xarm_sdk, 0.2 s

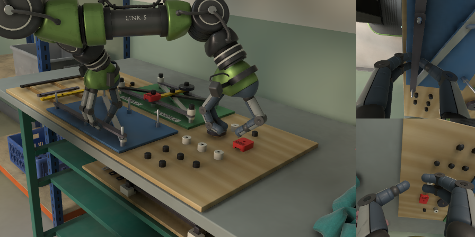R 438 -514 106, 0 1 -100, -26 97 0, 21, tips 0 -20 129, 12 19 131, -12 19 130. L 345 -185 52, -6 0 -100, 100 -1 -6, 10, tips 0 14 144, 12 -13 146, -12 -13 146. Base. Camera -155 -964 429, 65 66 -37, 72 -69 4
right.set_servo_cartesian([438.5, -514.3, 106.5, 179.7, 0.1, -164.9])
right.set_gripper_position(145)
right.move_thumb(0.0, -19.6, 129.2)
right.move_index(11.5, 19.0, 130.9)
right.move_middle(-11.5, 19.0, 130.3)
left.set_servo_cartesian([344.7, -185.3, 52.2, -176.7, 0.1, 89.4])
left.set_gripper_position(66)
left.move_thumb(0.0, 13.7, 144.3)
left.move_index(11.5, -13.3, 146.1)
left.move_middle(-11.5, -13.1, 146.5)
base.move(0.0, 0.0, 0.0)

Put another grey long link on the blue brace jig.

right.move_thumb(0.0, -19.8, 129.3)
right.move_index(11.5, 19.4, 130.8)
right.move_middle(-11.5, 19.1, 130.2)
left.set_servo_cartesian([344.6, -184.7, 47.1, -176.7, 0.1, 89.4])
left.set_gripper_position(0)
left.move_thumb(0.0, -6.6, 135.1)
left.move_index(11.5, 4.9, 138.0)
left.move_middle(-11.5, 6.1, 137.3)
base.move(0.0, 0.1, 0.0)
